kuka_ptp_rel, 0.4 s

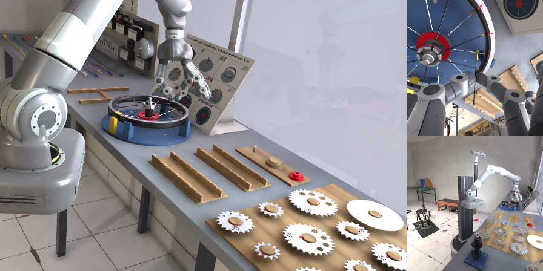R joints -43 32 21 83 -50 91 58, 416 452 139, 11 -21 -97, 96 -25 16, 0, tips 0 -11 176, 30 107 170, 0 10 178, -30 106 171. Torso joints 680. Base. Camera 232 -864 552, 21 90 -38, 98 -16 15

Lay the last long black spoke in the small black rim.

PTP_REL {A1 -9.35, A2 6.44, A3 2.47, A4 -8.99, A5 -8.16, A6 7.65, A7 -8.31}
SET_index({index_x 0.0, index_y -2.4, index_z 1.4})
